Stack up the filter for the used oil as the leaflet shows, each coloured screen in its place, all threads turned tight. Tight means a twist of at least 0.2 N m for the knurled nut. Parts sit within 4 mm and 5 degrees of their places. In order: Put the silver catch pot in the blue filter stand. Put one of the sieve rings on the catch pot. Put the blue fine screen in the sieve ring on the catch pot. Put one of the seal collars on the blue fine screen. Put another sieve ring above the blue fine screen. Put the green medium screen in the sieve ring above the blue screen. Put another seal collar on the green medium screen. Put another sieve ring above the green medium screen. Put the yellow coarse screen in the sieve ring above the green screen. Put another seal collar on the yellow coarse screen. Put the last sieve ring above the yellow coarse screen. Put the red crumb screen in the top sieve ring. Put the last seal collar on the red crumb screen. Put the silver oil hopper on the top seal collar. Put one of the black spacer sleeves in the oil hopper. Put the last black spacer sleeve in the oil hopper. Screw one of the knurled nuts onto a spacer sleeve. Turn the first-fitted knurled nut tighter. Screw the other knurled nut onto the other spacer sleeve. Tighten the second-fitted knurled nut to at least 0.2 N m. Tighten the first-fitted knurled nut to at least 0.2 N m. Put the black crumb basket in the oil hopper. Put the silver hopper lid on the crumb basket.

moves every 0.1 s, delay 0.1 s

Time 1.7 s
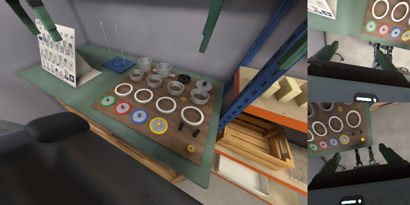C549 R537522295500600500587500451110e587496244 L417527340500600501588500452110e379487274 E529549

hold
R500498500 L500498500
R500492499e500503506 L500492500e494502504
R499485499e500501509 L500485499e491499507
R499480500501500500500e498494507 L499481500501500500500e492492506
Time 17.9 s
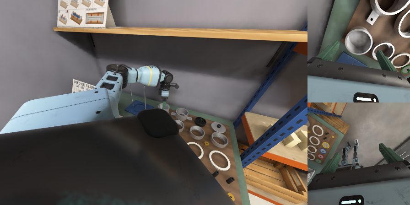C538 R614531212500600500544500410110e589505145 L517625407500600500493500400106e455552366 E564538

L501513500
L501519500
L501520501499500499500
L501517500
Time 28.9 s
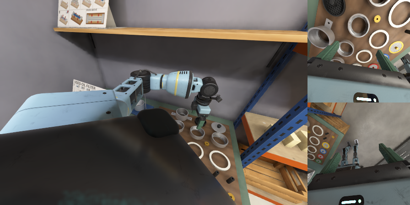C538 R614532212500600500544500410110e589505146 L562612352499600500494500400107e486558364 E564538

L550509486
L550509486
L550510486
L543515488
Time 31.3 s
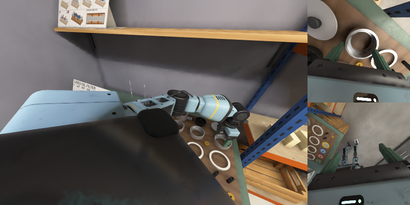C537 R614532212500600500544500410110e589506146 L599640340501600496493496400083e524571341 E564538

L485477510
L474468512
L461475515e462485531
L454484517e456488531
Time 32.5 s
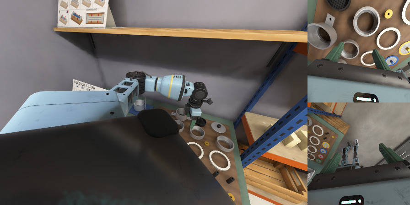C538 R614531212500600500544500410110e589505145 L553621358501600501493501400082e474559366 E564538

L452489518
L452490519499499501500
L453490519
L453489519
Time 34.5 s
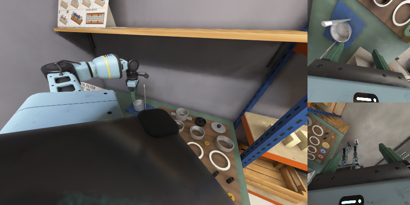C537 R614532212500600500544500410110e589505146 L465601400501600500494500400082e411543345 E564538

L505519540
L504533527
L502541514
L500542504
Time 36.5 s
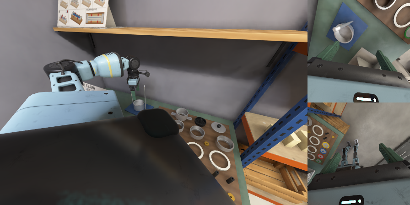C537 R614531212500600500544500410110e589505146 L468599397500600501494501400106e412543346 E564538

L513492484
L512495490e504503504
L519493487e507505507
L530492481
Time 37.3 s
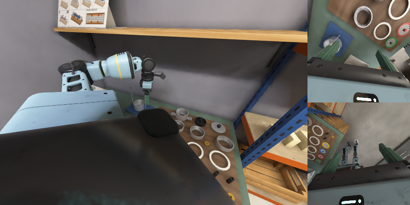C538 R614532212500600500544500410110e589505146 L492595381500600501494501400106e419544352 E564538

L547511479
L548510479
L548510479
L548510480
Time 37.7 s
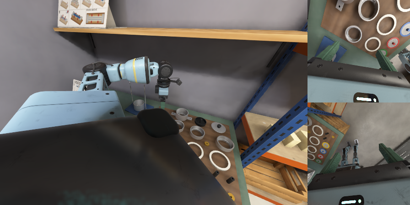C538 R614532212500600500544500410110e589505146 L514600372500600500494500400106e435549361 E564538

L547510480
L547510480e547509508
L547510480e548508505
L548510480e549508502
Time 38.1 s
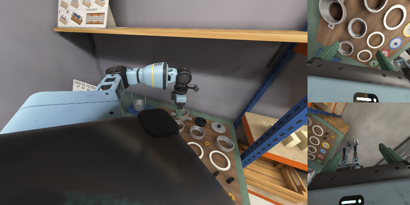C538 R614532212500600500544500410110e589506146 L535605363500600500494500400106e456554366 E564538

L548511479
L548509480
L548510480
L547510480
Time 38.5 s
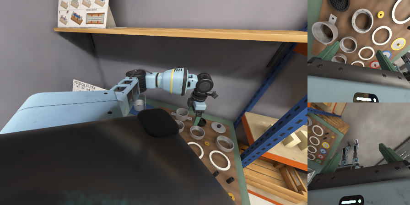C538 R614532212500600500544500410110e589505146 L554608356500600500494500400106e478558365 E564538

L548510480
L548510480
L548510480e546503479
L547510480e545501476
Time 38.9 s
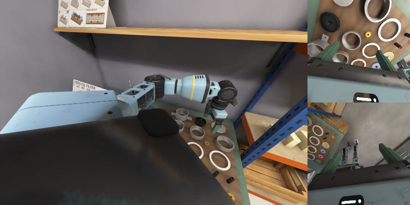C538 R614532212500600500544500410110e589505146 L578614346500600500494500400106e500562359 E564538

L548509480
L547511481
L539518485
L528525489
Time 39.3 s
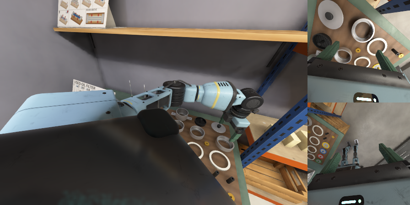C538 R614532212500600500544500410110e589505146 L598619337499600500494500400106e520562346 E564538

L514523495
L504517499
L500509501
hold
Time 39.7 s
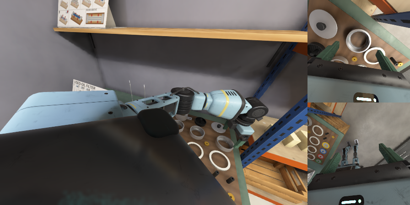C538 R614532212500600500544500410110e589505146 L604627335500600500494500400106e527566338 E564538

L500501501
hold
L500502500
L499508500
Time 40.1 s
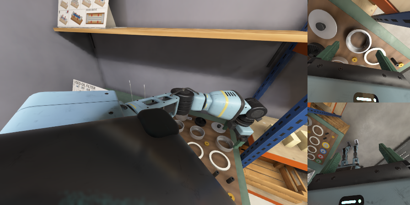C538 R614532212500600500544500410110e589505146 L604628335500600500494500400106e527567338 E564538

L499518500
L499527501
L500531500
L500525499
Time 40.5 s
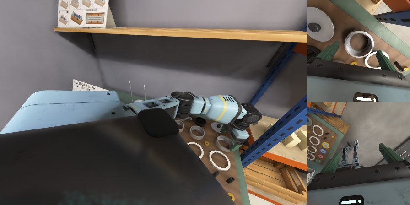C538 R614532212500600500544500410110e589505146 L603637335500600500494500400106e527570336 E564538

L500515500
L500506501
hold
hold
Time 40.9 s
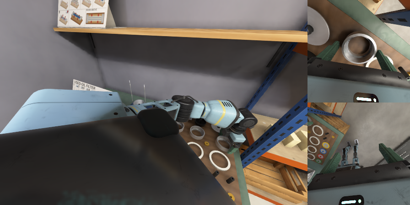C538 R614532212500600500544500410110e589505146 L603643335500600500494500400106e528574334 E564538

L500501500500500500476
hold
hold
hold
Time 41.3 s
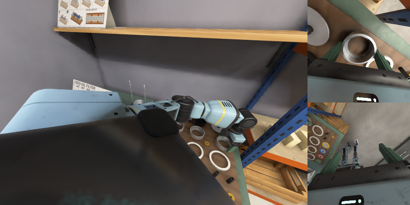C538 R614532212500600500544500410110e589505146 L603643335500600500494500400089e528574334 E564538

L500498500
L499489500500500500492e498492506
L497478501e495487511
L487470506e485486521
L474470511
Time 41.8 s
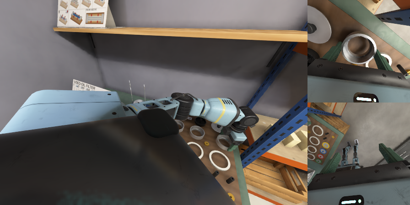C538 R614532212500600500544500410110e589505145 L603638335500600501494501400089e526571337 E564538

L462477516
L454485519
L451489520
L451489520
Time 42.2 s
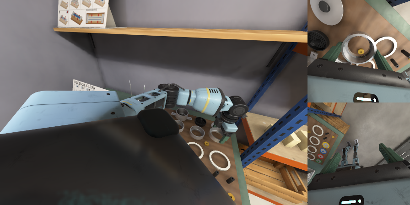C538 R614532212500600500544500410110e589505145 L588628341501600501494501400089e511568351 E564538

L451489520
L451490520e452490520
L452490520499500501500e452488516
L452490521e452489513
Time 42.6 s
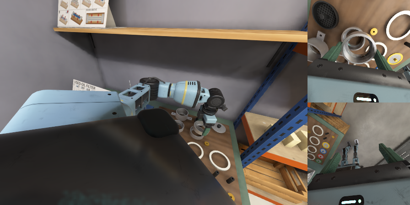C538 R614532212500600500544500410110e589505145 L566624350501600501494501400089e490565362 E564538

L451490521e451489510
L452490520
L453488520
L452490520
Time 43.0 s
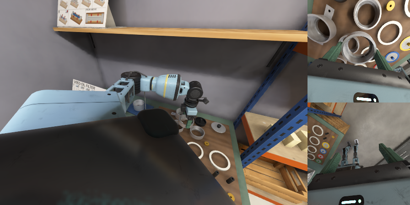C538 R614531212500600500544500410110e589505145 L545619359500600500494500400089e468559366 E564538

L453489520
L453489520
L453490520
L453489520
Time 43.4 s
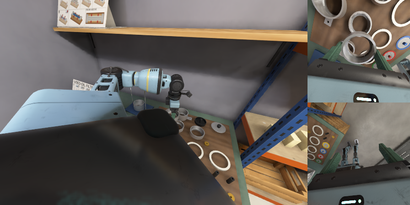C538 R614531212500600500544500410110e589505145 L524614368500600500494500400089e447554364 E564538

L453489520
L453489520
L453489520
L453490520
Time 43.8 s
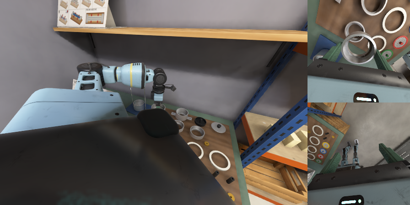C538 R614532212500600500544500410110e589505145 L502609376500600500494500400089e428547357 E564538

L453490520e469491479
L453490520e472494479
L454489523
L457490525
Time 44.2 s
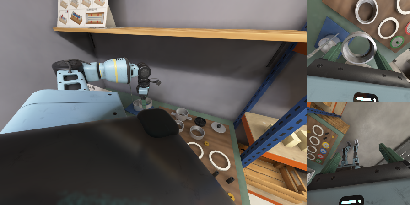C538 R614532212500600500544500410110e589505145 L481605385500600500494500400089e414542348 E564538

L466492534
L477494543
L490498549
L500504550
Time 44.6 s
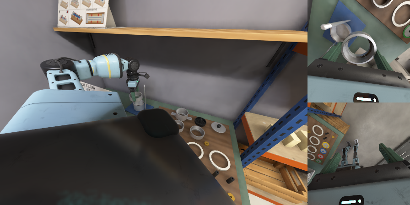C537 R614531212500600500544500410110e589505146 L466601400501600499494499400089e412540346 E564538

L504519540
L504533527
L503540514
L502541504
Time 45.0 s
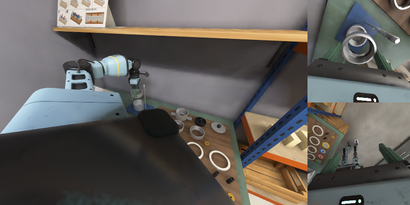C538 R614531212500600500544500410110e588505145 L465609417500600499494499400089e422544354 E564538

L501532500
L501519499
L501507499
L500502499
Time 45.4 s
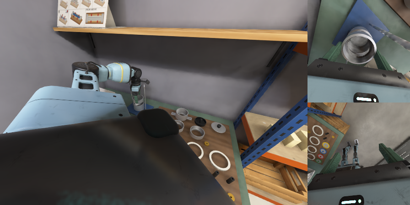C538 R614531212500600500544500410110e589505145 L466623418500600500494500400089e426546356 E564538

hold
hold
hold
L501501500
L501504500
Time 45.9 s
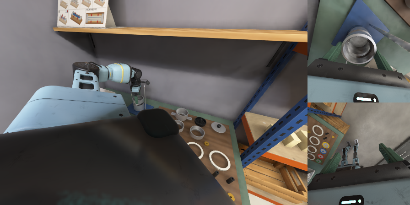C538 R614531212500600500544500410110e589505145 L466623418500600500494500400089e426546356 E564538

L501505500
L500505500
L500505499
L500505499
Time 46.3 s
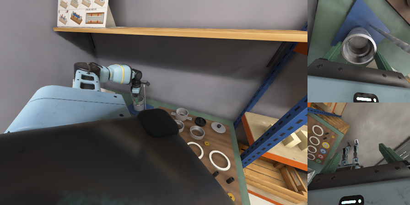C538 R614531212500600500544500410110e589505145 L466626418500600500494500400089e426547356 E564538

L500504500
L500503500
L500502500
L500502499
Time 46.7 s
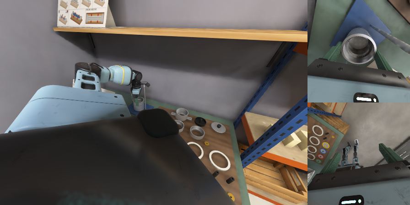C538 R614531212500600500544500410110e589505145 L466628418500600500494500400089e427547357 E564538

hold
hold
hold
L500501500500500500517
hold
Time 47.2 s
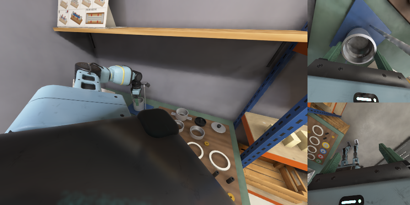C538 R614531212500600500544500410110e589505146 L466628418500600500494500400089e427547357 E564538

hold
hold
L500498500
L500488500
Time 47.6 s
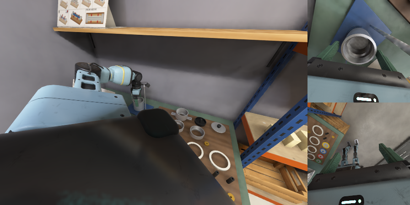C538 R614531212500600500544500410110e589505145 L466628418500600500494500400106e427547357 E564538

L500476501
L500462501
L500452498e490498495
L499454489e486497492
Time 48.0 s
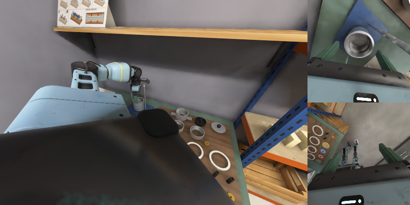C538 R614531212500600500544500410110e589505145 L466618418500600500494500400106e425545355 E564538

L499461478
L500477463
L504489452
L512495449
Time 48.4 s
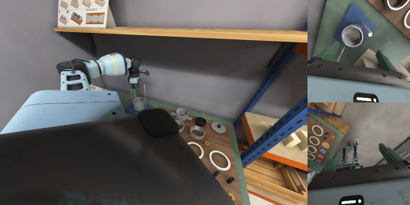C538 R614532212500600500544500410110e589505146 L466603411500600500494500400106e416543349 E564538

L522495450
L530495454
L536494458e506504506
L538493461e512507511
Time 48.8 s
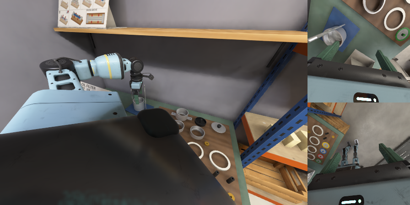C537 R614532212500600500544500410110e589505146 L473599390500600501494501400106e411540345 E564538

L538492461e517506514
L537492461e520506516
L537491461e525508518
L534493463
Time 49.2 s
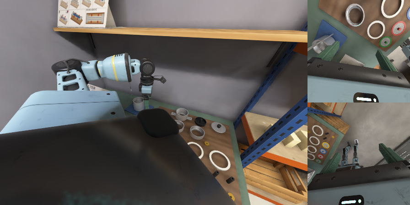C538 R614532212500600500544500410110e589505146 L492595370500600501494501400106e417543350 E564538

L531494467
L523495477
L514498486
L505499494
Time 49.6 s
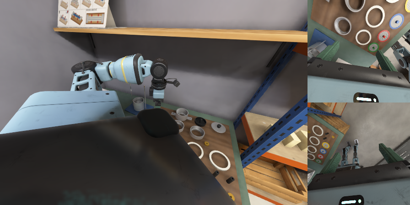C538 R614532212500600500544500410110e589505146 L505593357500600501494501400106e429546357 E564538

L501500498
hold
hold
B499500501
B490500507
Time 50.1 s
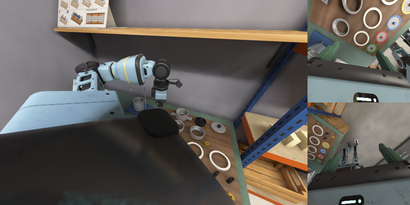C538 R614532212500600500544500410110e589505146 L507592355500600500494500400106e430546358 E564538

B475500517
B463499525
B459499528
B466500523
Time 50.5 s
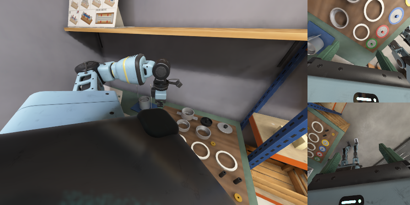C538 R614532212500600500544500410110e588505145 L506593355500600500494500400106e429546358 E564538

B482500512
hold
hold
hold
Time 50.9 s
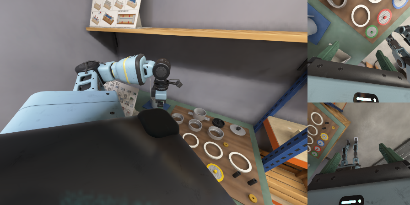C537 R614531212501600500544500410110e590505146 L507592355501600500494500400106e431546359 E564538

hold
hold
hold
hold
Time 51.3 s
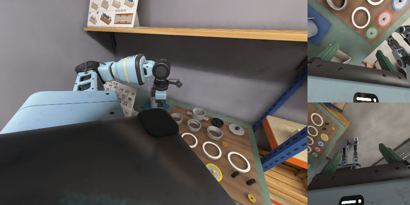C538 R614532212500600500544500410110e589505146 L507592355501600500494500400106e430546358 E564538

hold
hold
L506504493500500500460
L514510485500500500460
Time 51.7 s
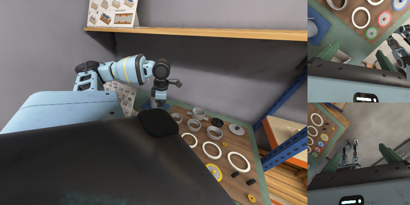C538 R614532212500600500544500410110e589505146 L507592355500600500494500400106e430546358 E564538

L523516476500500500460
L529519470500500500460
L531520466500500500460
L532521465
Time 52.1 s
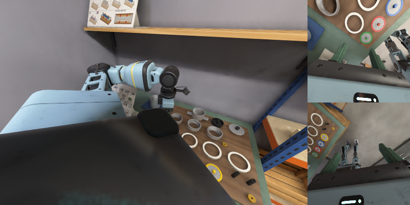C538 R614532212500600500544500410110e589505146 L516599345500600500494500400056e442550363 E564538

L532521466
L532522466499500500500
L532521466e549517499
L532521466e550516496
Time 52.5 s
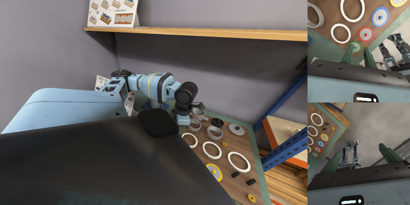C538 R614532212500600500544500410110e589505146 L531608330500600500494500400030e463559366 E564538

L533521466
L532523467
L526526473
L517530481
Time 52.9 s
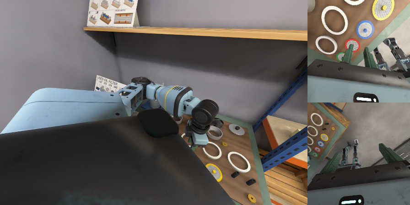C538 R614531212500600500544500410110e588505145 L545618315500600500494500400030e485567362 E564538

L509526490
L503518497
L500509500
hold
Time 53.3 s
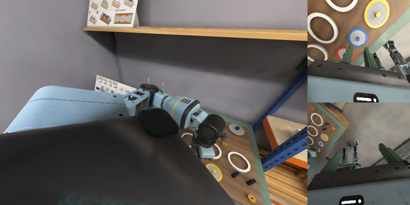C538 R614531212500600500544500410110e589505145 L550629310500600500494500400030e491574359 E564538

hold
hold
L501509501
L503520502
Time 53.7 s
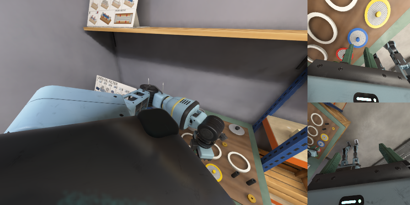C538 R614531212500600500544500410110e589505146 L550630310500600500494500400030e491574359 E564538

L503529502
L503533503
L501527501
R500500500 L501516500e500503498
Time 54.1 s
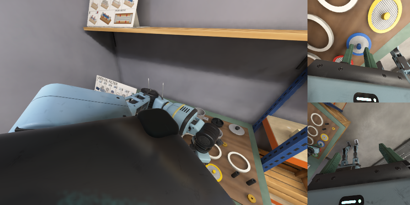C538 R614532212500600500544500410110e589505145 L551643311499600500494500400030e491579357 E564538

L500507500
L500502500
hold
L500500500500500500477
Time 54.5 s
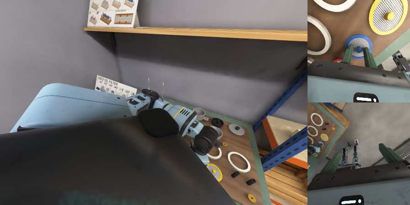C538 R614532212500600500544500410110e589505146 L552646311500600500494500400030e491580357 E564538

hold
hold
hold
L500498500
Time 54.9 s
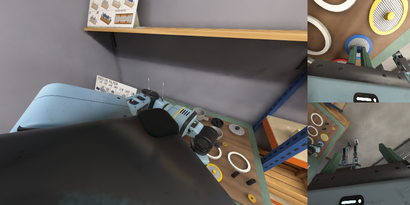C538 R614532212500600500544500410110e589505146 L552646311500600500494500400013e491580357 E564538

L500489501
L499478503
L493470512
L486468524500501500500
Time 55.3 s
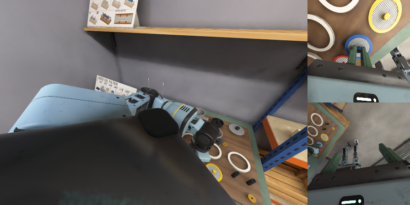C538 R614532212500600500544500410110e589505146 L551640312500600500494500400013e490578358 E564538

L481474535
L477481542500501500500
L476484544
L476484545500501501500
